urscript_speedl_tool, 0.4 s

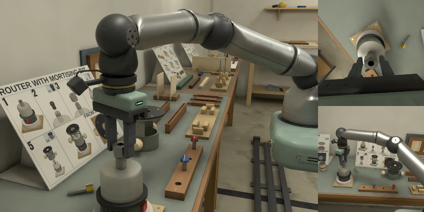R -77 256 557, 0 100 1, -74 -1 67, 42. Camera 440, 0 29 96, 100 0 0

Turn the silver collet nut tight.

speedl(in_tool([0.000, 0.001, 0.000, 0.00, 0.00, -0.02]), a=5)
rq_move(221)
